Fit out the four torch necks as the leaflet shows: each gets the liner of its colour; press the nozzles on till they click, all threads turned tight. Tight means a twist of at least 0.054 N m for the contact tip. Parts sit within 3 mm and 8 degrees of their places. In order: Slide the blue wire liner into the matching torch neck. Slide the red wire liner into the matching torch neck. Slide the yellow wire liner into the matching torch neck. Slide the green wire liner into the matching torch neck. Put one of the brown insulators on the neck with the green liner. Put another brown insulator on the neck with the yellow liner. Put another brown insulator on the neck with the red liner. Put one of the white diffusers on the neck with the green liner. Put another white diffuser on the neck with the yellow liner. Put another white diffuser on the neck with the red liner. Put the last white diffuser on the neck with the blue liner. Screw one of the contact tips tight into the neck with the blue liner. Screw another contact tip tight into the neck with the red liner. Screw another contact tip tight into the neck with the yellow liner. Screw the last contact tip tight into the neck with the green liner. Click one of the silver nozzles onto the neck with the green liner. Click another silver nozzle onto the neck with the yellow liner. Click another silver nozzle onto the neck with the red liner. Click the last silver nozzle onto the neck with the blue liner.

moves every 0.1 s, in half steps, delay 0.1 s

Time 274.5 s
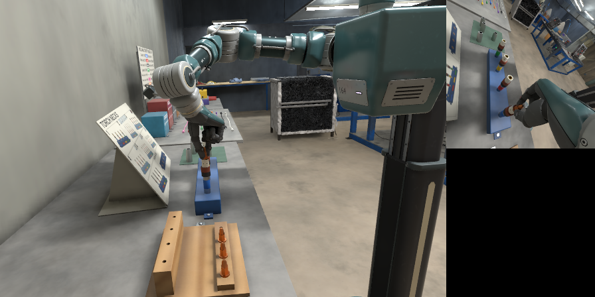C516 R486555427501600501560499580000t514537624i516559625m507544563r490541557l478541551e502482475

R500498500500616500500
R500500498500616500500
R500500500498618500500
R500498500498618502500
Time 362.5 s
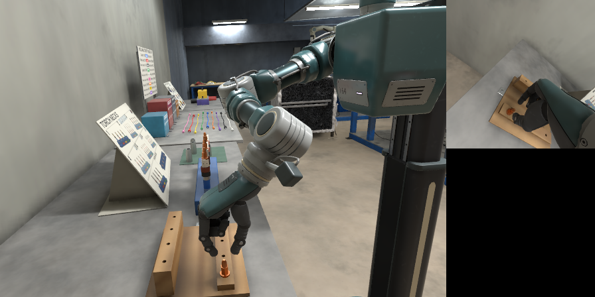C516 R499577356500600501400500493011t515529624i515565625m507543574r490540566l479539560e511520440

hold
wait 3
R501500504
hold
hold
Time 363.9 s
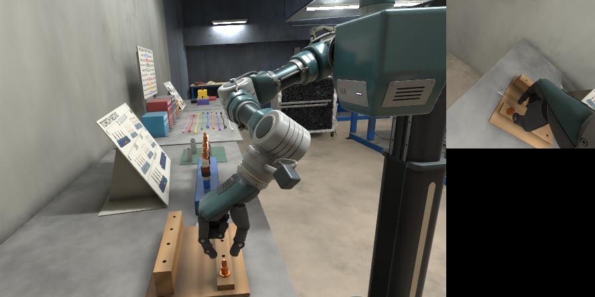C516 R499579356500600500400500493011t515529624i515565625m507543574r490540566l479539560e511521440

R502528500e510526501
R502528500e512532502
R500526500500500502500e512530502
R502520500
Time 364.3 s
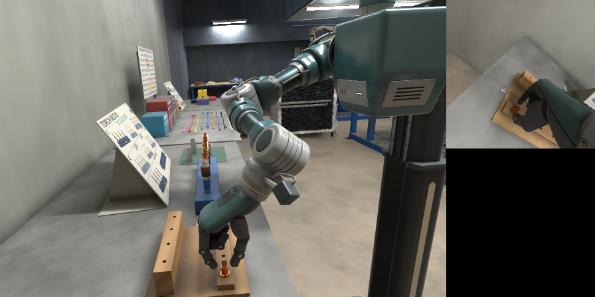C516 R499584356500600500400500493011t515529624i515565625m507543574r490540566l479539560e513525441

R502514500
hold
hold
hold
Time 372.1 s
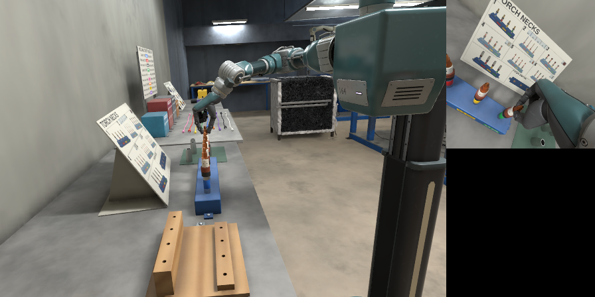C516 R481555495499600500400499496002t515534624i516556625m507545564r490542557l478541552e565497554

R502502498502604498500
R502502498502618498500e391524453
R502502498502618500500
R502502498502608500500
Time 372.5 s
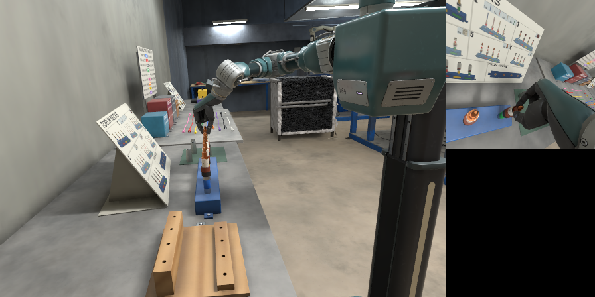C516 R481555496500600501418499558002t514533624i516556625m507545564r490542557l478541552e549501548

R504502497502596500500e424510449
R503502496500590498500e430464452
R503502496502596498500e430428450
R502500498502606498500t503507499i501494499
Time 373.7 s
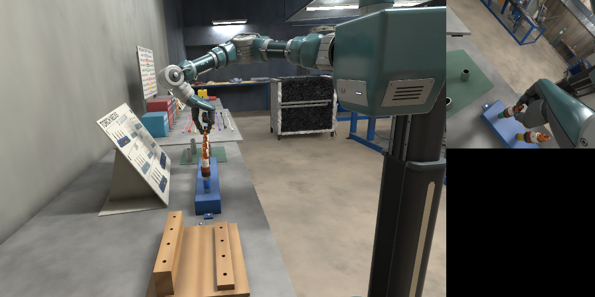C516 R481554495503600501596497527001t513535624i516557626m507545564r490542557l478541552e521484526

R500502500500620502500e542514546
R500502500500620502500
R500502500500620500500
R500502500498622502500
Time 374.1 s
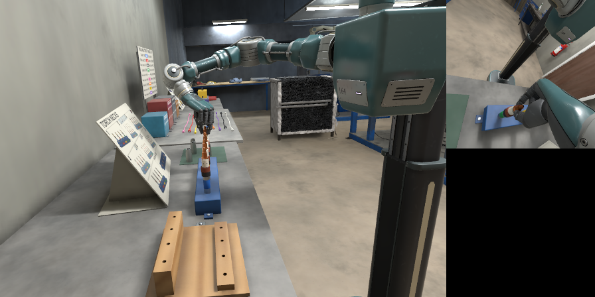C516 R481555495503600500585497448001t514535624i516558626m507545564r490542557l478541552e528487534

R500502502498622502500
R500500502500620502500
R500502502500620502500
R500502500500618502500
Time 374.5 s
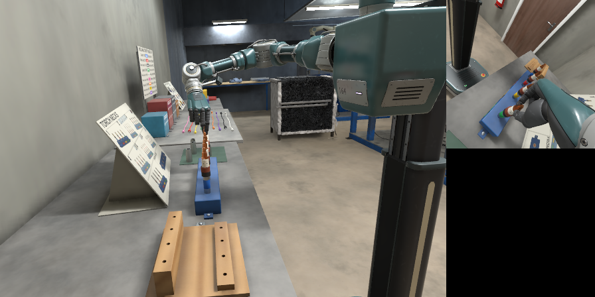C516 R481555495502600499520499402001t515535624i516558626m507545564r490542557l478541552e545489546

R500500500498608502500
R502502500500598502500
R502500500500578502500
R502500500500546502500
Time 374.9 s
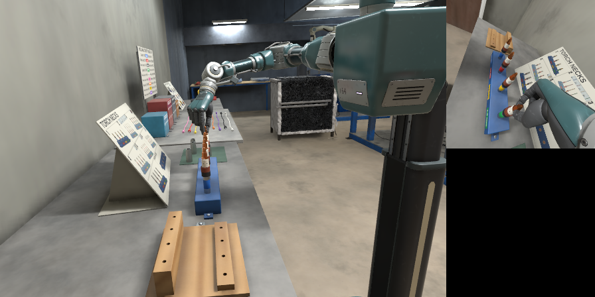C516 R481555495501600499448500414001t516535624i516558626m507545564r490542557l478541552e562492553

R500500500
hold
hold
R502498498500500500500
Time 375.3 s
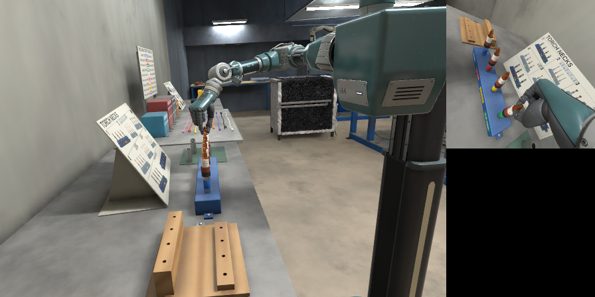C516 R481555495500600499432499427002t516535624i516558626m507545564r490542557l478541552e566493554

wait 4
Rt499506498i501492497
hold
hold
R502498498500486502500t499505498i500494498
R502500500502468500500t500502499i500498499
R500500500502444500500t500499500i501500500
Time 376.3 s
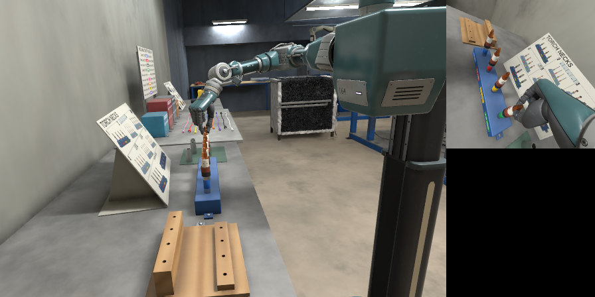C516 R481555495500600499434499425002t516535624i516558626m507545564r490542557l478541552e566493554

R500500500502422498500i500501500
R500500500502402498500t500498500i500501500
R502500498502390498500t500497500i500501499
R503500496502386500500t500496500i500502499e405486455
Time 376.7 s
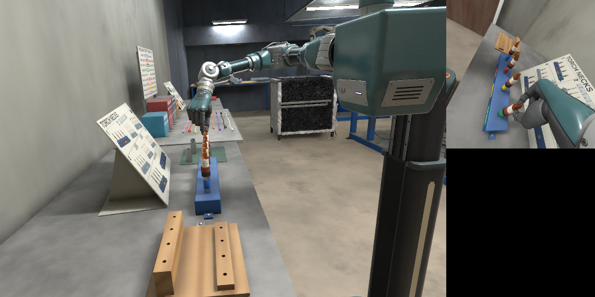C516 R481555496501600500477500403005t516533624i516561626m507545564r490542557l478541552e556492551

R505500495502386500500t500498500
R504498497502386500500i500501500
R504498497502386498500
R503498496502386498500
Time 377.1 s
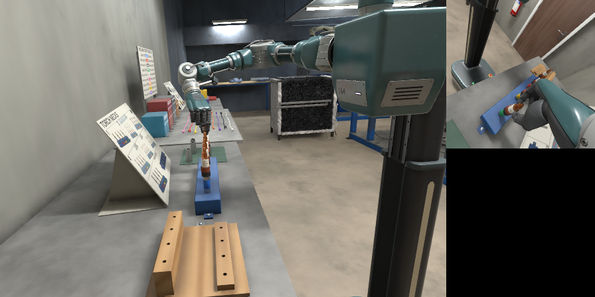C516 R481555495501600500553500415009t516530624i516564625m507545564r490542557l478541552e538490542

R503500496502386500500m500500501e435490443
R503500496502386500500m500498504r500500502l501498502
R502498498502386500500m500499503r500499506l501498503e459484456
R502498498502386500500t499500500m500500502l500499505e465472459
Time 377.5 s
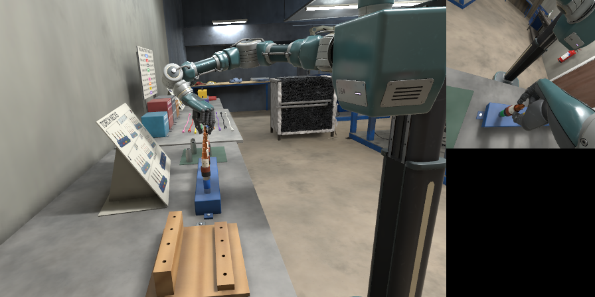C516 R481555495501600500597499477009t516530624i516564626m507544566r490542558l479541552e525488531

R502498498502384500500m500498504l500500504
R503498496502384500500r500500502l500500503
R502500498500386500500m500499504r500500502e501480496
R502498498500386500500r500500502l500500502
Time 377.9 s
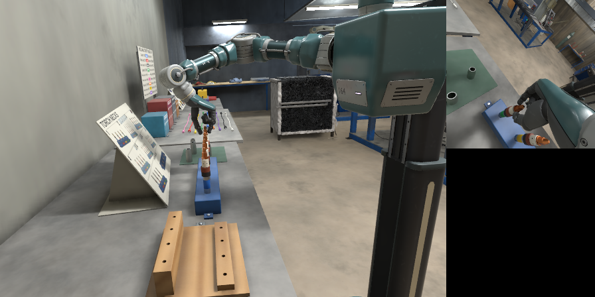C516 R481555495501600500584499554007t515530624i516564626m507542570r490541563l479539558e521483526

R504498499500386500500
R504498497500386500500m499501501r500499501
R504500499500388500500m499501501
R502498498500388502500m500501501
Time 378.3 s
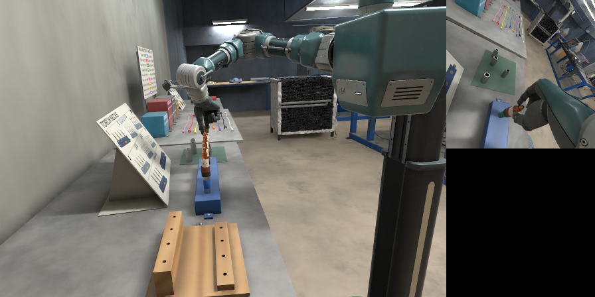C516 R481555495502600500522500598008t515530624i516564626m507542572r490541565l478539560e525480529

R502500498500386502500m500501501
R502498498500386500500m500501501
R504500499500386500500
R502498498500386502500e610546569
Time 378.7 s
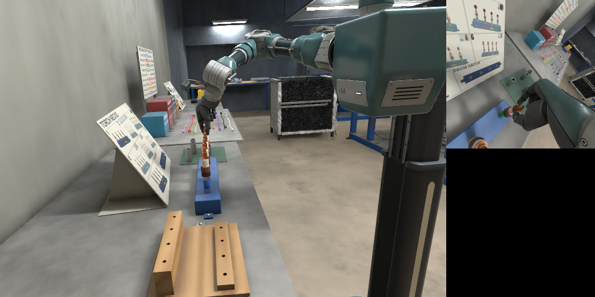C516 R481555495502600500446501584008t515530624i516564626m506543574r490540566l478539560e537481540

R502498498500388502500
R502498500500392502500
R502498500498398502500
R500498500498428502500
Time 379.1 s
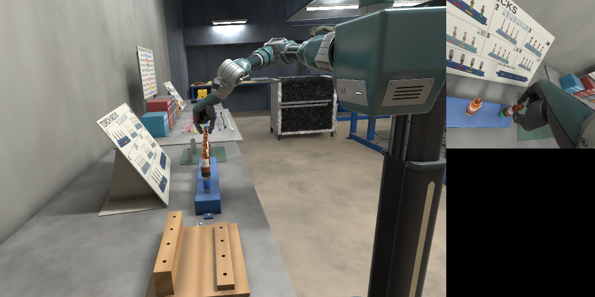C516 R481555495502600501403501523008t515530624i516564626m506544574r490540566l478539560e557489552

hold
R500498498498492502500
hold
R502498500
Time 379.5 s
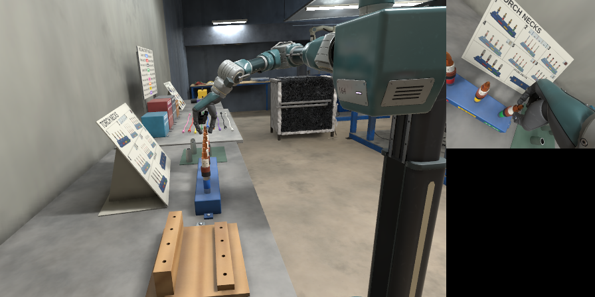C516 R481555495501600501400501490008t515530624i516564626m506544574r490540566l478539560e564492554

hold
R500498498500502500500t500503500i500496500
R502500498500504500500t500504500i500494500
R502500498500506500500i500494500
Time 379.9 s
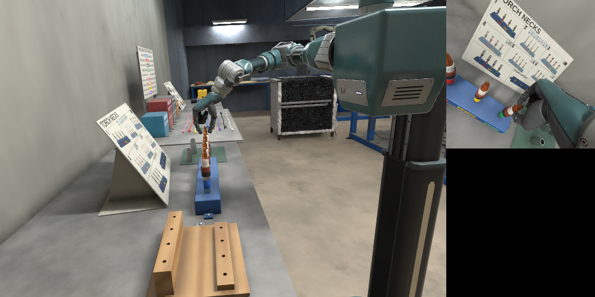C516 R481555496501600500400501491007t515531624i516563626m506544574r490540566l478539560e565492554

R502500498500508500500t500504500i501494500
R502498498500510498500i500499499
R504500497500516498500i501494498
R504500497500526500500t501508497i502489496m500500498r500501498l501500498
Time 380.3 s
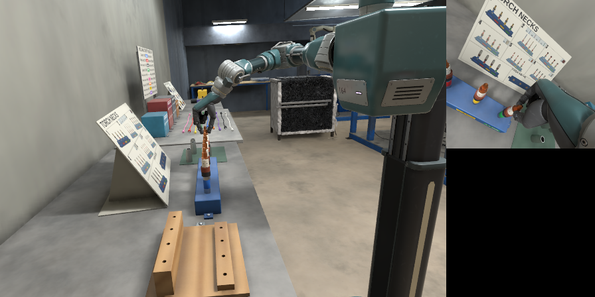C516 R481555496501600500400501496002t515534625i516559626m506544574r490540566l478539560e564492554

R503500496502546500500t502513495i503484494m500500497r500500497
R503500496502566500500m500500497r500500497l501500497
R503500496500590500500i502484494m500500497r500500497
R503500496500606500500m500500497r500500497l501500498e399468452
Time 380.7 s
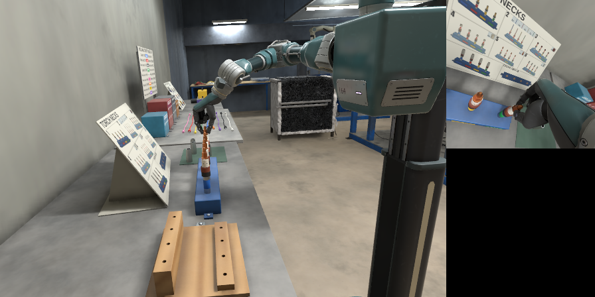C516 R481555496501600501403501525000t515535624i517557625m506544571r490540563l479539557e557490552

R503500496500614498500i502485495m500500497r500500497l500500498
R503500496502616498500m500500497r500500497l500500498
R501500496502616498500e410490435
R501500496502616500500t504514496m500500497r500501497l500501498
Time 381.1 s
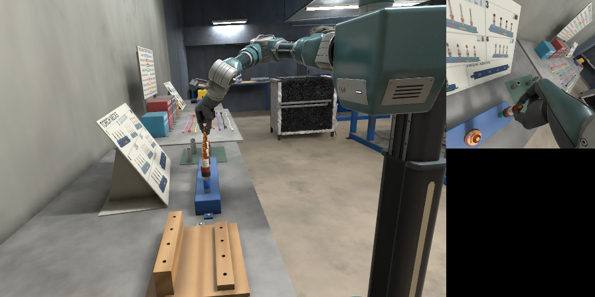C516 R481555496501600500446501584001t514535624i517557626m506544568r490540560l479540555e538484541

R501500496500616500500e437488441
R501500496500616500500m500500497l500501498e449476445
R498500498500616500500e460476452
R496500497500618500500m500501498r499501499l500501499
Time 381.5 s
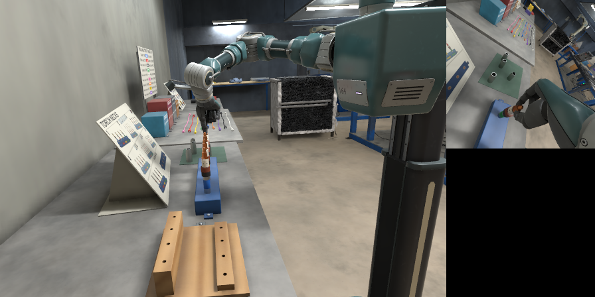C516 R482555495501600500522500598001t514535624i517557626m506544564r490541557l478541552e525482530

R496500497500618500500
R496500499498616500500
R498500500498616502500t506513496r500502499e501516506
R498500502498616502500
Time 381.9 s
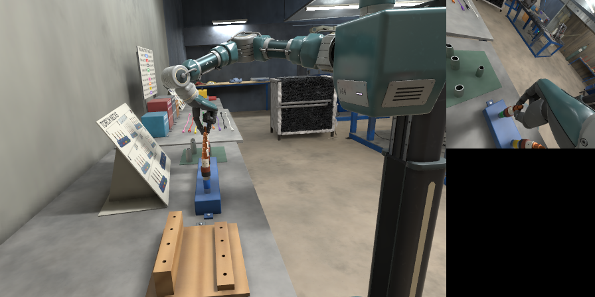C516 R482555495501600501585498552001t514536624i517557626m506545563r490542556l478542551e521483525

R498500502500618502500
R498500502500618502500
R497500504500618502500
R499500504498616502500
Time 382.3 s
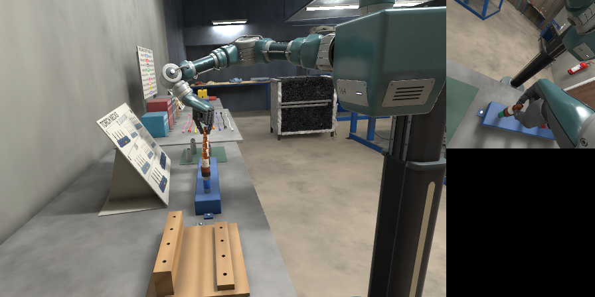C516 R481555495501600501597499476001t515536624i517558626m506545563r490543555l478542551e525486530

R499500504498616502500
R499500504500618502500
R501500504500618502500
R501500504500618502500
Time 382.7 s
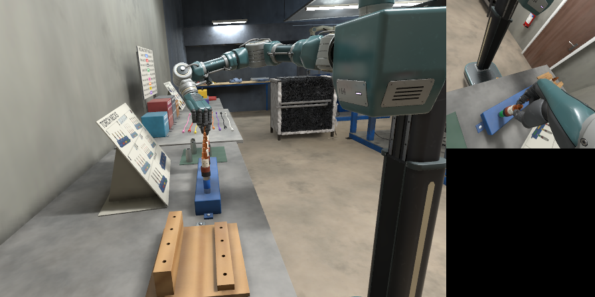C516 R481555495502600501551500414000t516536624i517558626m506545563r490543555l478542551e538489541

R503500504500616502500
R503500504500614502500
R504500503499604504500
R504498501499594504500t502511496
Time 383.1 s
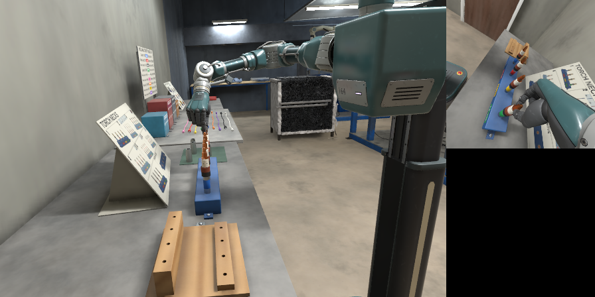C516 R481555495502600501475502403000t517536624i517558626m506545563r490543555l478542551e556491551

R504498501498568502500
R504498499498536502500
hold
hold
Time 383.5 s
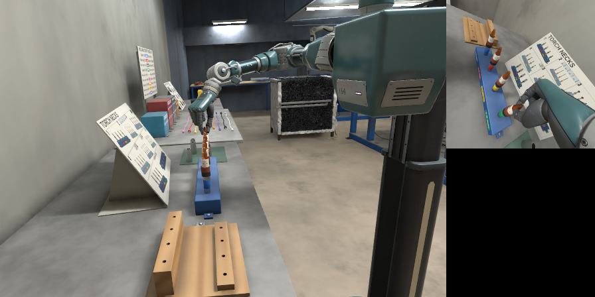C516 R481555495501600500433501426001t517536624i517558626m506545563r490543555l478542551e565493554

R504498499502498500500i502485494
R504498499502486500500t501505499i501493498
R504498501502470500500t500499500i500501500
R502500500500444500500e467488490
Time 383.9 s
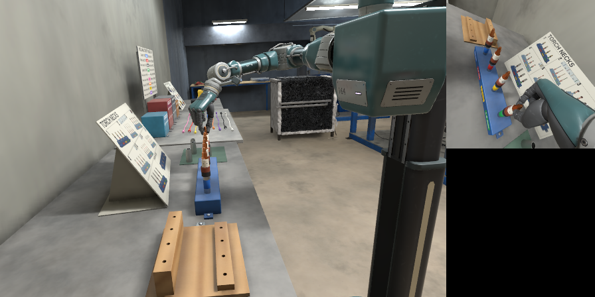C516 R481555495501600501434501425001t517536624i517558626m506545563r490543555l478542551e565493554

R502500498500422500500t500498500i500501500
R500500498500404500500t500497500i500500499
R502500498500392500500t500496500i500502499e414486464
R500500498500386500500t500498500i500502499
